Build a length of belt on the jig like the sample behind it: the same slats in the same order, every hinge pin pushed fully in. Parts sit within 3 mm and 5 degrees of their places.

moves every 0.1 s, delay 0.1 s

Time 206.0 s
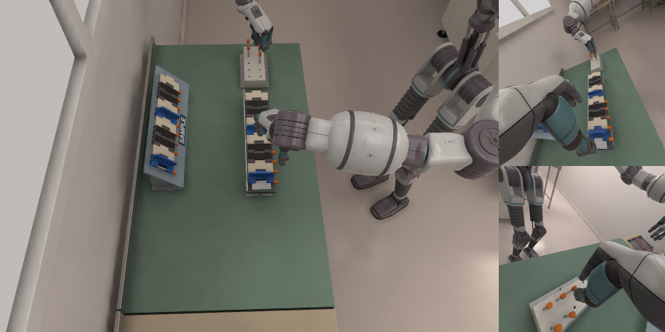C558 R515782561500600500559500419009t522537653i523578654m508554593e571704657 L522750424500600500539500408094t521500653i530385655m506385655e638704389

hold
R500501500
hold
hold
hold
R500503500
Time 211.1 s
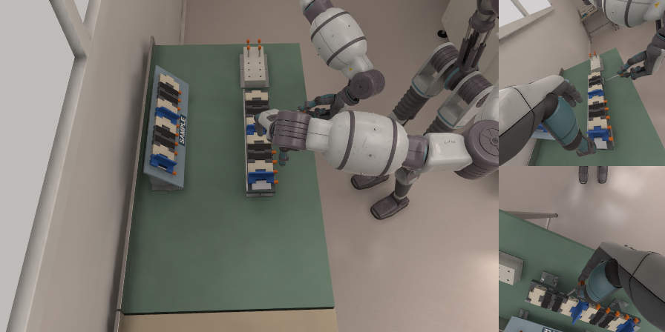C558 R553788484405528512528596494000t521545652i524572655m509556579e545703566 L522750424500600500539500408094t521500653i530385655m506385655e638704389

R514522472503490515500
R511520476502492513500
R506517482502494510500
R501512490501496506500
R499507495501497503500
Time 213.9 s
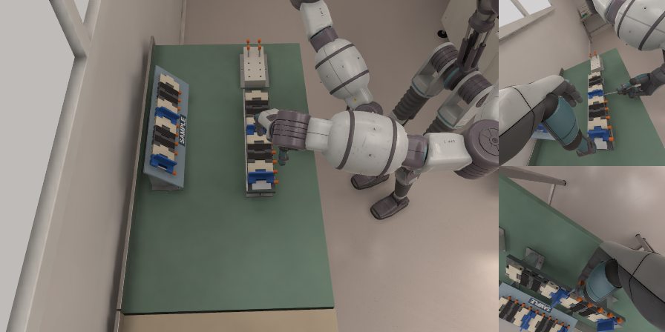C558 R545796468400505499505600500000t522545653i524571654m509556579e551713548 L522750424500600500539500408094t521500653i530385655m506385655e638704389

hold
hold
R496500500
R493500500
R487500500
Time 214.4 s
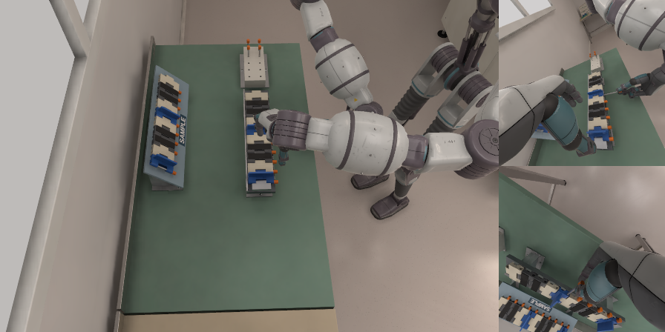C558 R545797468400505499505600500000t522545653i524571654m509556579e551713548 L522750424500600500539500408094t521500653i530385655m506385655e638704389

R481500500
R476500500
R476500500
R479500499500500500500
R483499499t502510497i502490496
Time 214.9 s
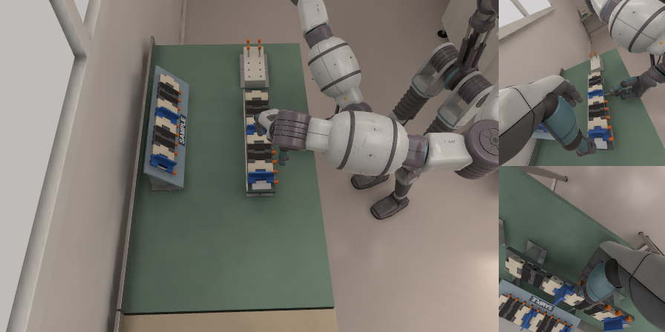C558 R535797468400505499505600500000t522545653i524571655m509556579e550711551 L522750424500600500539500408094t521500653i530385655m506385655e638704389

R489499500t500503499i500497499
R493500500t500499500i500501500
hold
R499501500t500499500
R503501500t500499500i500501500
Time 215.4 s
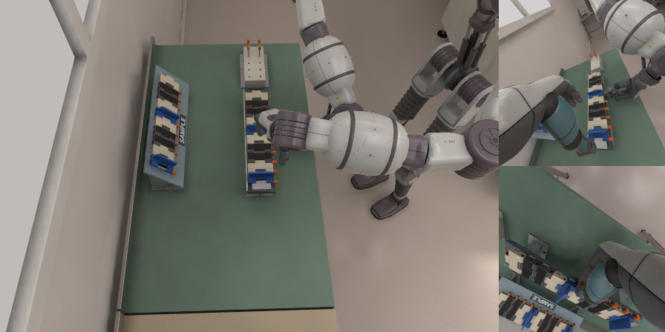C558 R529797468400505499505600500000t522544653i524573655m509556579e549711553 L522750424500600500539500408094t521500653i530385655m506385655e638704389

R506501500t500497500i499503500
R510500500t500496500i499504500
R512498500
R512495500m500500502
R511491499t500498500i500501500m500501505
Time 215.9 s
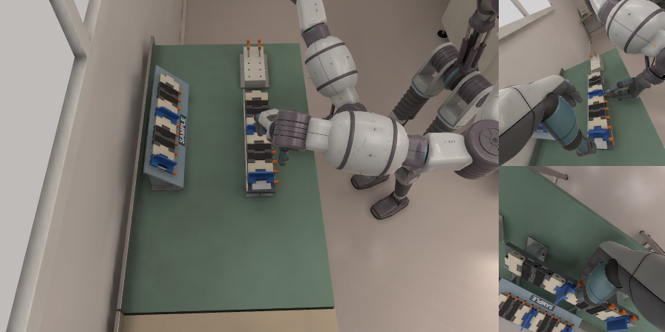C558 R533797468400505499505600500006t522540653i523577655m509556579e550711552 L522750424500600500539500408094t521500653i530385655m506385655e638704389

R507488499m500499508e499492497
R503488500e499490499
R497493500m500500503
R492497500i500501500m500500503
R489501500
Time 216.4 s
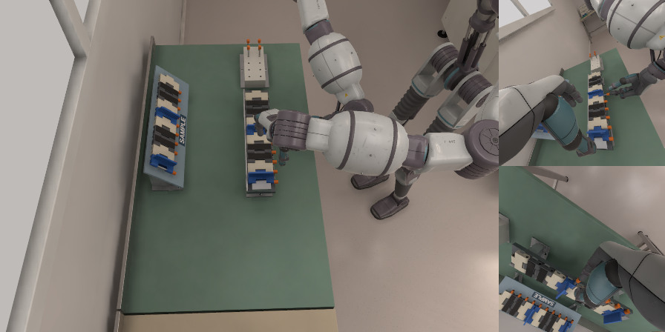C558 R536792468400505499505600500008t521538653i524578655m509555587e549708552 L522750424500600500539500408094t521500653i530385655m506385655e638704389

R488502500t500499501m500500503
R489502500m500500503
R492501500
hold
R496500500m500499501
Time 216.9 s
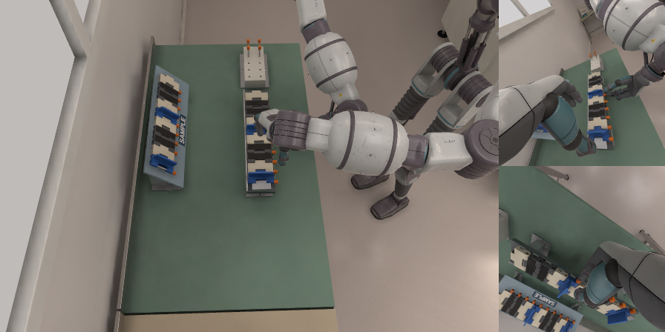C558 R531793468400505499505600500009t521537654i524578654m509555591e549708553 L522750424500600500539500408094t521500653i530385655m506385655e638704389

hold
hold
Ri499502501
hold
hold
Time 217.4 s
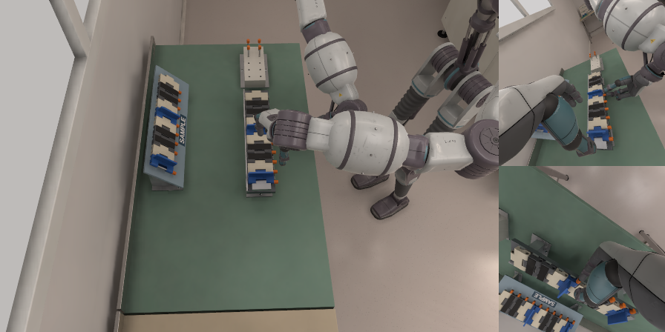C558 R531793468400505499505600500008t521537654i524578655m509554592e549708553 L522750424500600500539500408094t521500653i530385655m506385655e639704389

R498500500
R501500500i499503501
R505498503499501499500
R508496507498502497500
R507491514497503494500i500499499
R504488521495505491500m499500501
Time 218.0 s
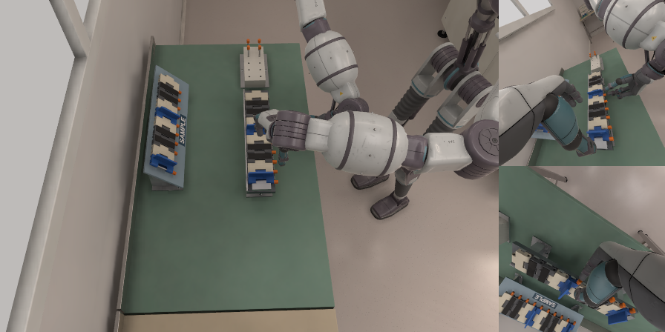C558 R533792469400507500507600499010t521537654i523580656m509554592e548708555 L522750424500600501539500408094t521500653i530385655m506385655e638704389

R497486528494507488500
R491487534493508486500e492488549
R487489537492508485500e493488555
R486491538492508485500e497491558
R486493539492509484500e500494559
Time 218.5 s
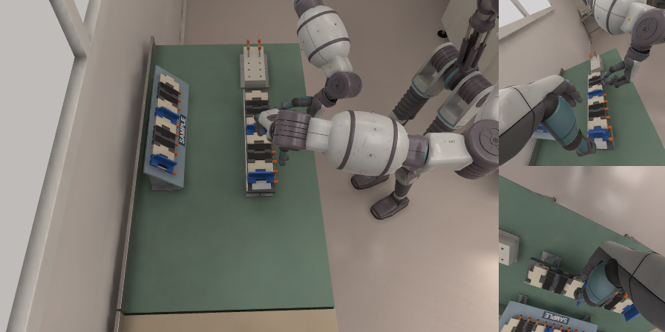C558 R531787484405529509527595486009t521537654i523579655m508554593e545703576 L522750424500600500539500408094t521500653i530385655m506385655e638704389

R485493539492509485500e504493558
R486495540492509484500
R486495540492508485500
R485495540492508484500
R485496540492508484500
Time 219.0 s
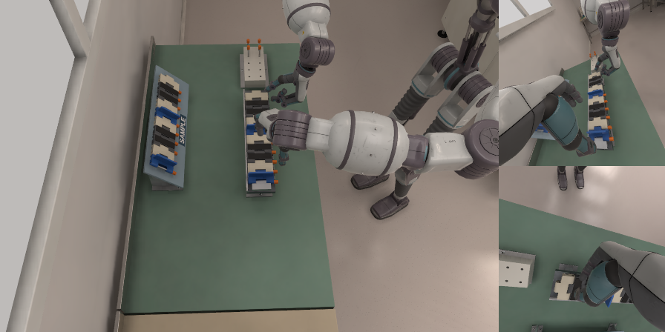C558 R525784505419556517549581468009t521537654i523579655m508554593e547700606 L522750424500600500539500408094t521500653i530385655m506385655e639704389

R484494539492509485500
R485495540493509485500e516495544
R485496540493508485500e516495540
R485495540492508485500e518497539
R485496540492509484500e518501536
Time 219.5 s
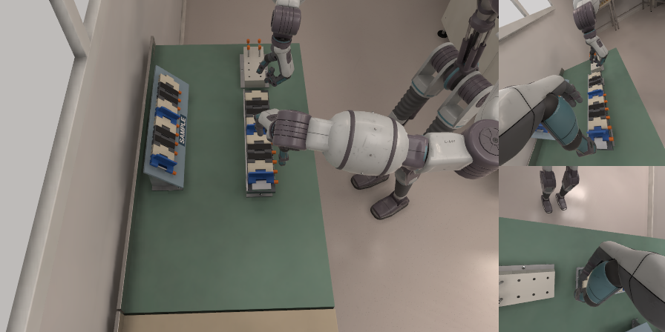C558 R518783525440578518562560450009t521537654i523579655m508554593e554698631 L522750424500600500539500408094t521500653i530385655m506385655e639704389

R484495541492509484500e518501532
R485497541492508484500e517502528
R484497540492508485500e516502525
R485497540493508485500e514503521
R485498541493508485500e512503518
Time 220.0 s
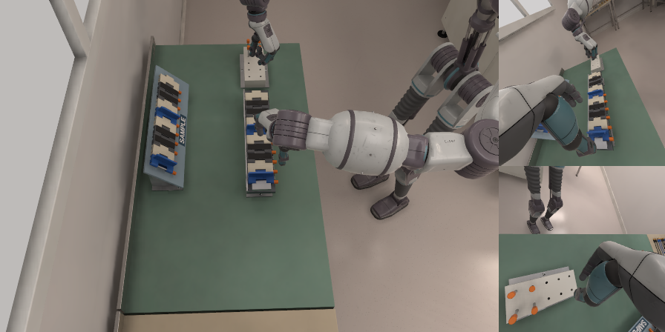C558 R512781544464592513567535435009t521537654i523579655m508554593e563699647 L522750424500600500539500408094t521500653i530385655m506385655e639704389

R485497540493508485500
R485498538493508486500
R488500532494507488500
R491503525496505491500
R494504516498503494500
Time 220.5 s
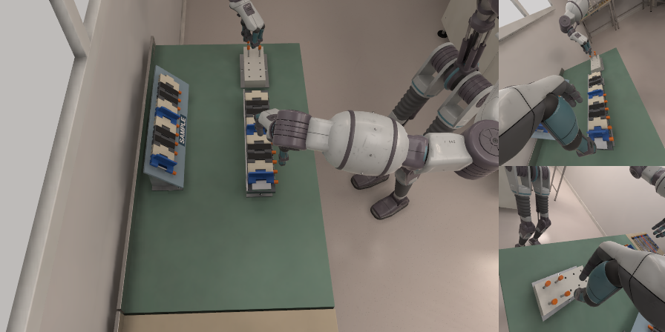C558 R505781565493600503562506422009t521537654i523579655m508554593e569701655 L522750424500600500539500408094t521500653i530385655m506385655e639704389

R497503508499502497500
hold
R500500501
R500500500500500500500
hold
R500501500
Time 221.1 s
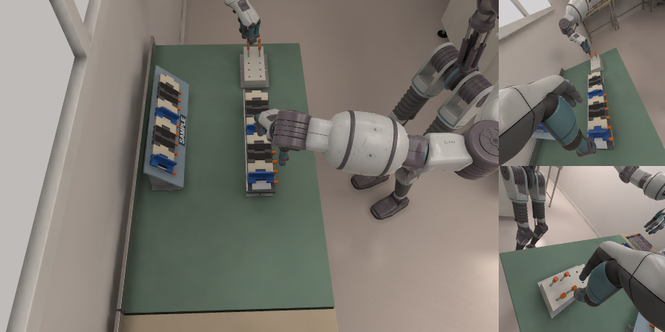C558 R504782570499600500559500419009t521537654i523579655m508554593e569703655 L522750424500600500539500408094t521500653i530385655m506385655e638704389

hold
hold
hold
R500503500
R500507500
R501514499500499499500e497502495
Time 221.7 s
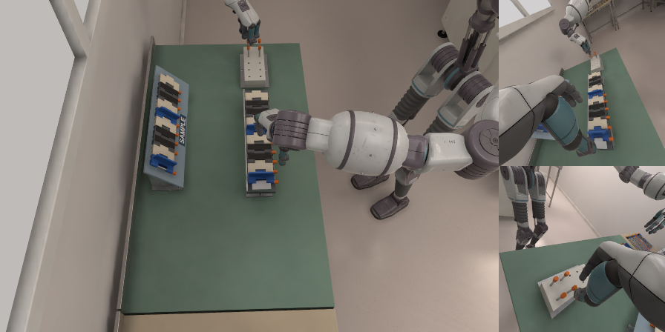C558 R504783570499600500559501419009t521537654i523579655m508554593e569703655 L522750424500600500539500408094t521500653i530385655m506385655e638704389

R501518499
R500518499
R501517499t500503500i500499500
R500511499t500506499i500496500
R500506500
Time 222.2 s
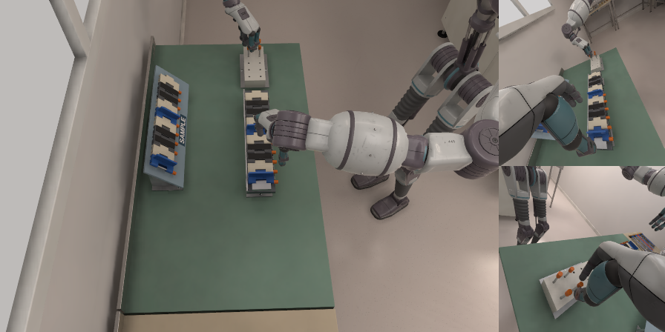C558 R504791569500600500560500420008t521538654i523579655m508554593e568705653 L522750424500600500539500408094t521500653i530385655m506385655e638704389

R500503501t500505500i501495500
Ri501495500
R500500500t500503500i501495500
Rt500500499i500499500
Rt500506498i500495498m500500498
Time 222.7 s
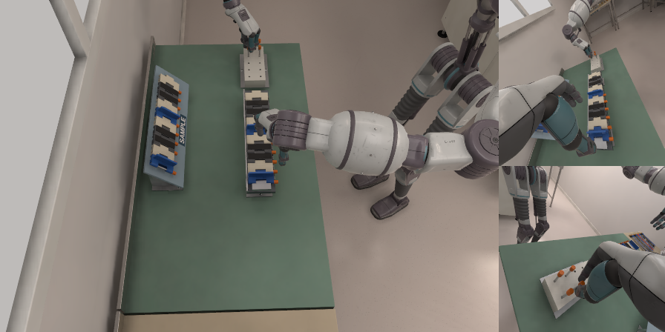C558 R504792570500600500560500420000t521543654i524573655m508554593e568706653 L522750424500600500539500408094t521500653i530385655m506385655e638704389

Rt501512496i501490496m501499496
Rt501516495i502486495
Rt502515495m500500496
R500499500m500500496
R500496500m500500496
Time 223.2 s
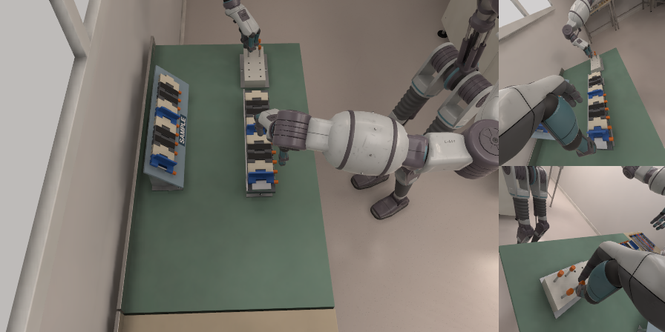C558 R504792569500600500560500420000t521545652i524572654m509554588e568706653 L522750424500600500539500408094t521500653i530385655m506385655e638704389

R500490500t503513496m500500496
R500481500m500500496
R500473500
R502468497501499500500m500500496e500487503
R504468493503498501500e498485501
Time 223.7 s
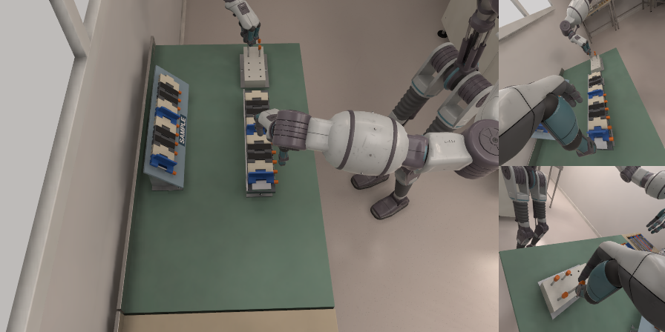C558 R504783569500600500560500420000t521545652i524572654m509554583e569704654 L522750424500600500539500408094t521500653i530385655m506385655e638704389

R509476484505496504500
R515487475507493507500m500502498
R520495467510491510500
R523500462511490511500
R525502460511490512500e486493480
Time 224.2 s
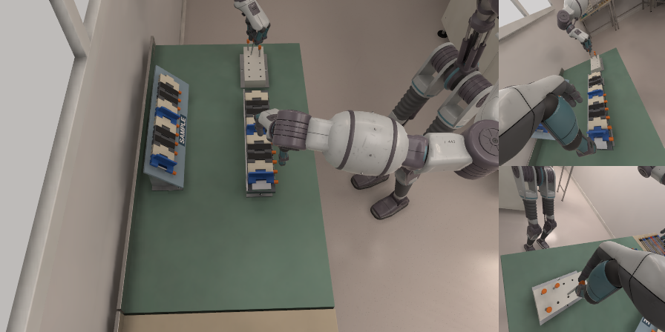C558 R511775559487598512567517428000t521545652i524572654m509556579e567699653 L522750424500600500539500408094t521500653i530385655m506385655e638704389

R526503461511490512500e485492477
R525501460511490513500e483492473
R526503460511489512500e481495469
R525503461511489512500e480496465
R525502461510490513500e481496462
